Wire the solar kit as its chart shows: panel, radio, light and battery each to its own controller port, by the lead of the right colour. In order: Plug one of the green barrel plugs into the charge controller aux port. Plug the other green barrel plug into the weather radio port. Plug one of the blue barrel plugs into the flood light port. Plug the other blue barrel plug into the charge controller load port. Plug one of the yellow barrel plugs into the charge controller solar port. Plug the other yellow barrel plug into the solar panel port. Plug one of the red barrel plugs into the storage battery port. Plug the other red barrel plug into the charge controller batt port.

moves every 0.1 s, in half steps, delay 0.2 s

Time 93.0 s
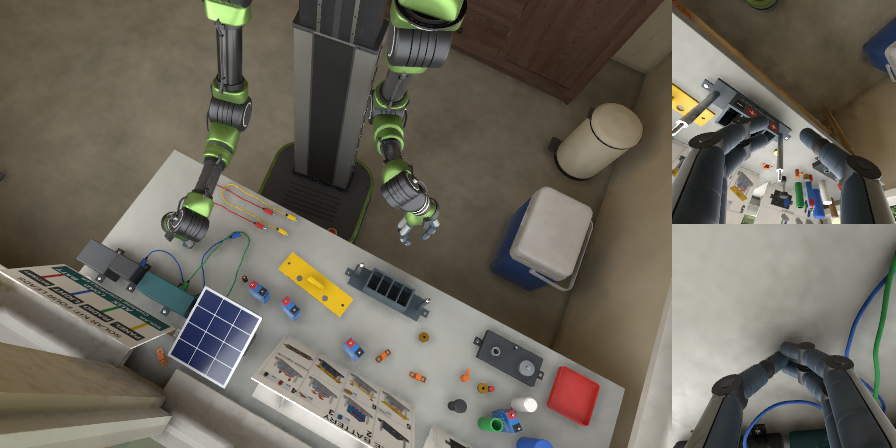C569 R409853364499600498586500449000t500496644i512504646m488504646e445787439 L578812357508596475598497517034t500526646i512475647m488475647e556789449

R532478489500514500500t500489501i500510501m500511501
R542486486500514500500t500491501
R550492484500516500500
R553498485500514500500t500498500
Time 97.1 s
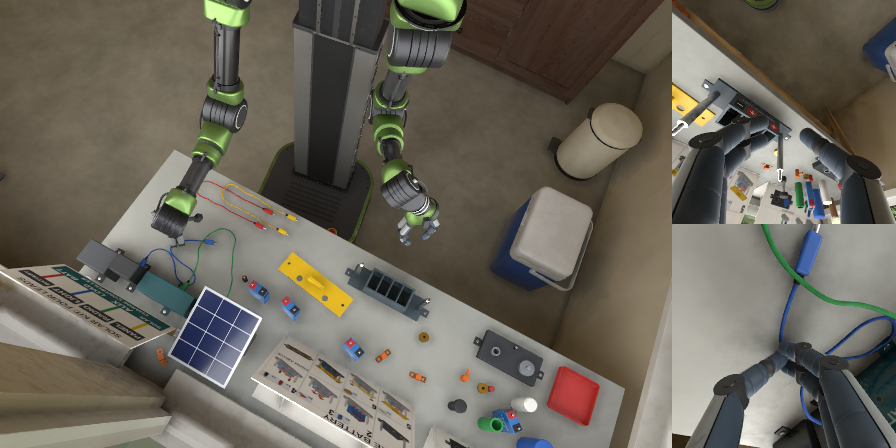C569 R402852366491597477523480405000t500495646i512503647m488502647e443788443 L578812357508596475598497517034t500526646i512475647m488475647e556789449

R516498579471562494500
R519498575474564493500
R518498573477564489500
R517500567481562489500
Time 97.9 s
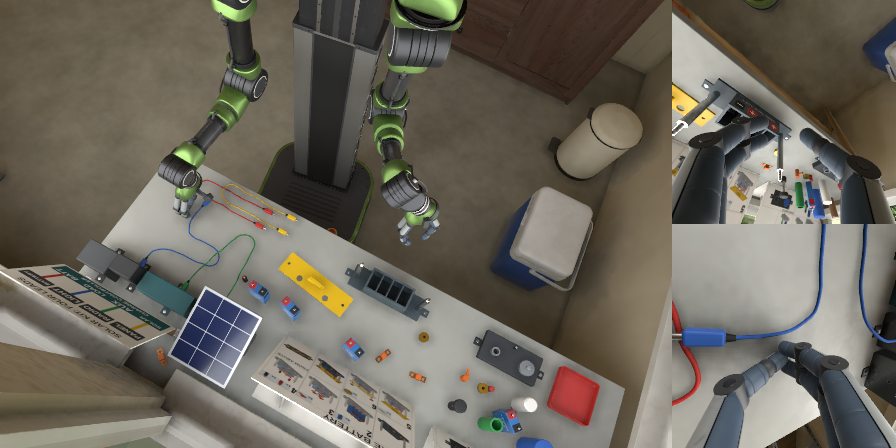C569 R407852389477590464458457420000t500495646i512503647m488502647e455791470 L578812357508596475598497517034t500526646i512475647m488475647e556789449

hold
Ri500501500
Rm500500499
Rt500501499
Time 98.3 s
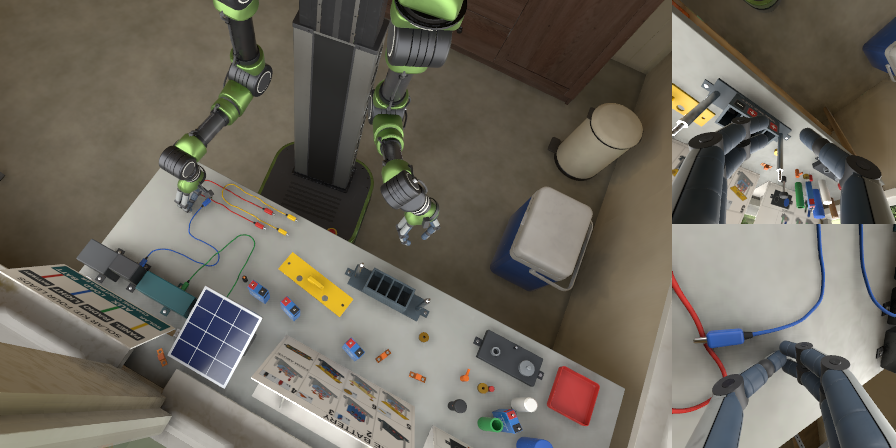C569 R407852392476590464449457426000t500494646i512504647m488504647e456791473 L578812357508596475598497517034t500526646i512475647m488475647e556789449

Rt500502499i500499499
Rm500499499
Rt500502499i500498499m500498499
Rt500502499
hold
Rt500502499
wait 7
R503492501502518499500
R503484501501536497500t500496500i500505500m500505500
R507474501498560496500t500485501i500514501m500514501
R513470503495576494500t500484500i500519500m500520500
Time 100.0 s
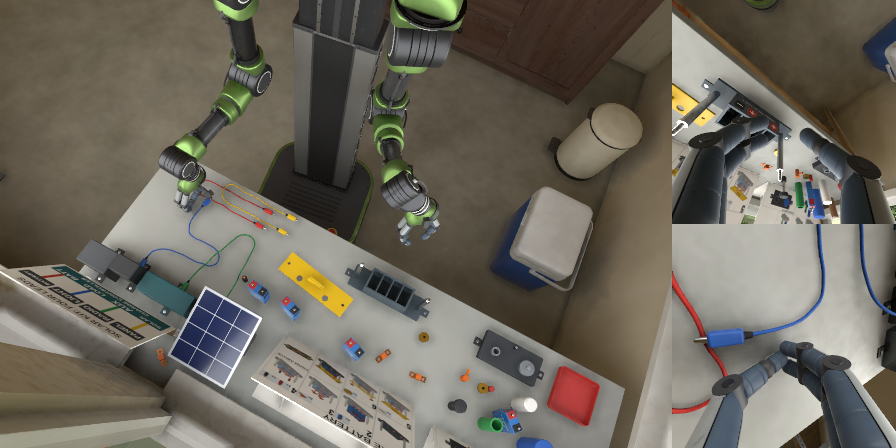C569 R407852392474590465446457428000t500495645i512504647m488504647e456791473 L578812357508596475598497517034t500526646i512475647m488475647e556789449

R520470504494588487500t500483500i500517500m500517500
R525472506495592480500
R528472506500594473500
R529474508506592466500
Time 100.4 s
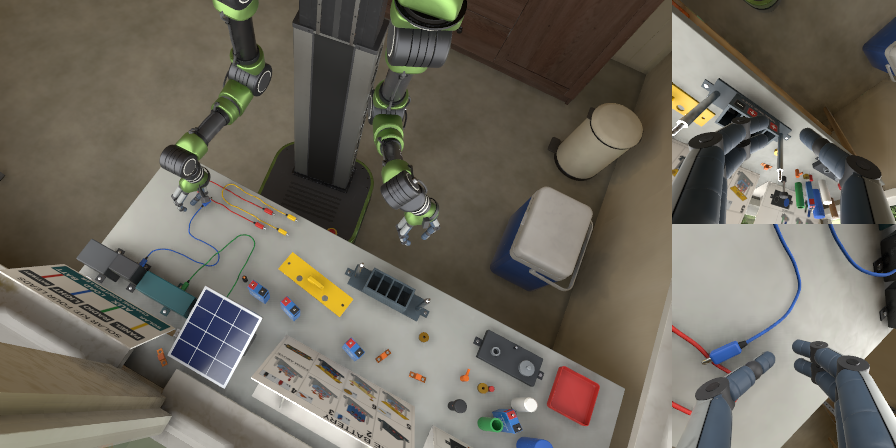C569 R409848392466591475423458452024t500480645i512520647m488521647e456791473 L578812357508596475598497517034t500526646i512475647m488475647e556789449

R529478508512590461500
R531480509517588458500
R531486509516586459500
R532494511510586462500
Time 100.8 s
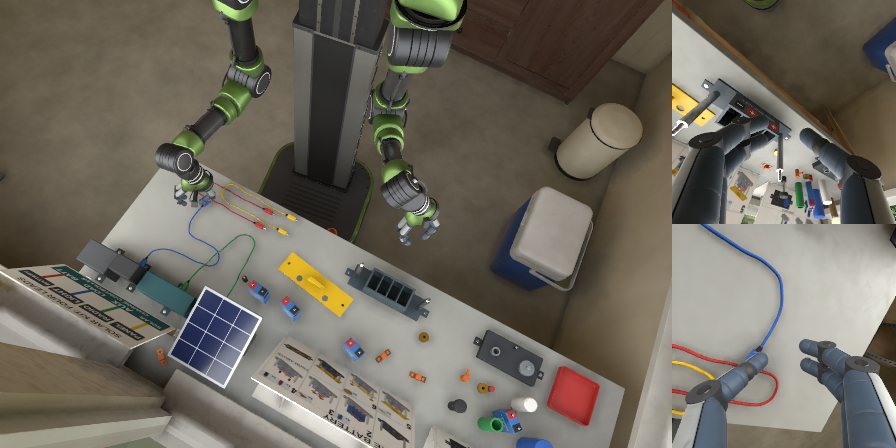C569 R414844394476597496403476504034t500474645i512525647m488525647e455791470 L578812357508596475598497517034t500526646i512475647m488475647e556789449

R527506509503580470500
R520516508497570477500
R512524505497552484500
R504526505496536491500
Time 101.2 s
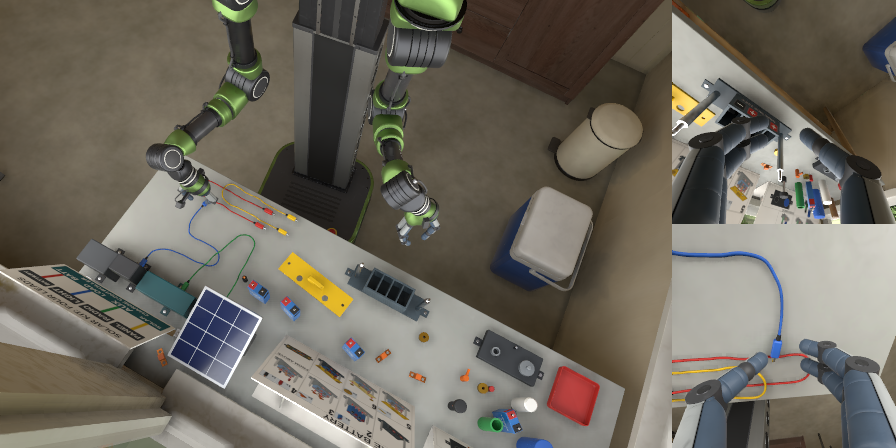C569 R419843395497600508412494548034t500474645i512525647m488525647e456791470 L578812357508597475598497517034t500526646i512475647m488475647e556789449

R501520502497520495500
hold
R501504502
hold
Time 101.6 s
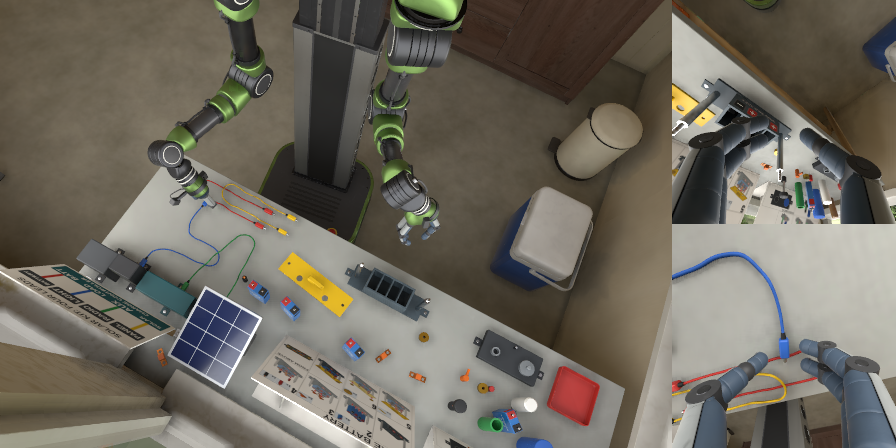C569 R420847396505600506424500565034t500474645i512525647m488525647e457791472 L578812357508596475598497517034t500526646i512475647m488475647e556789449

hold
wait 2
R494508496
R489516492498500501500
R488526490
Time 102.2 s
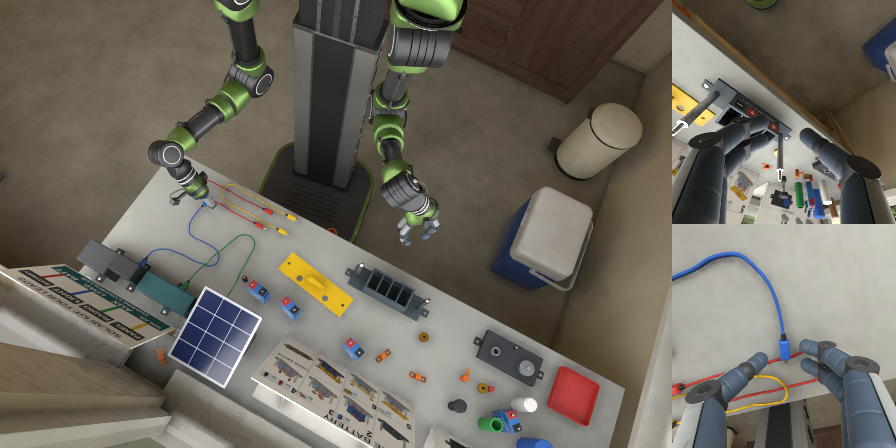C569 R420847396505600506424500565034t500474645i512525647m488525647e457791472 L578812357508596475598497517034t500526646i512475647m488475647e556789449

R492528493
R496524497
R502518504t500504500i500496500m500496500
R507510510i500495500m500495500
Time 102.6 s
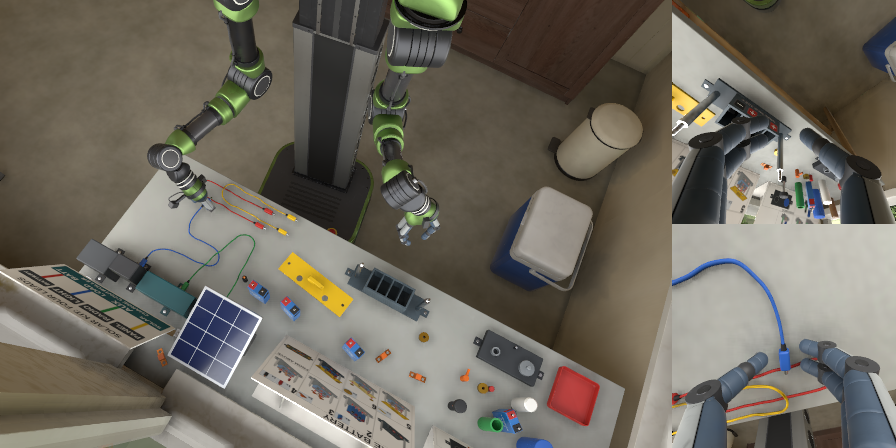C569 R419851394505600505424500565034t500474645i512525647m488525647e456791471 L578812357508596475598497517034t500526646i512475647m488475647e556789449

R512504514t500504500
R512504514t500505499i500495499m500496499
Rt500512496i500491497m500491497
Rt500515494i500489496m500488496
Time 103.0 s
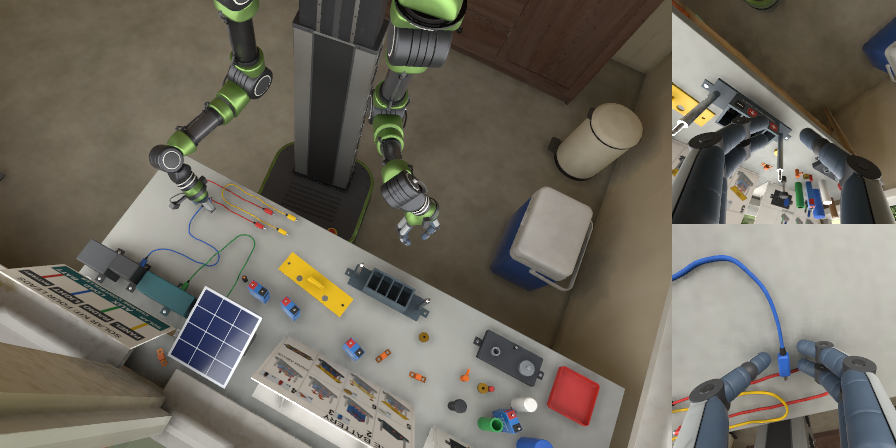C569 R419853395504600505424500565026t500478645i512521646m488521647e457791472 L578812357508596475598497517034t500526646i512475647m488475647e556789449

Rt500511496i500491498m500491497
Rt500514494i500488496m500488496
Rm500488496
Rt500509497i500491498m500491498
